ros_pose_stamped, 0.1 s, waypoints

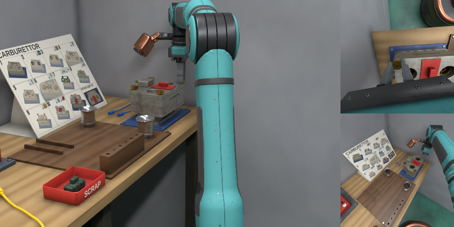R 703 -330 123, 0 0 -100, -67 74 0, 22. Camera -736 672 539, 80 -53 -30, -55 -83 0
pose: {position: {x: 0.7032, y: -0.3298, z: 0.1227}, orientation: {x: -0.357, y: 0.934, z: 0.000, w: 0.001}}
gripper: {position: 0.0219}

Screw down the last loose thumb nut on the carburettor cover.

pose: {position: {x: 0.7026, y: -0.3295, z: 0.1229}, orientation: {x: -0.139, y: 0.990, z: 0.001, w: 0.000}}
gripper: {position: 0.0000}
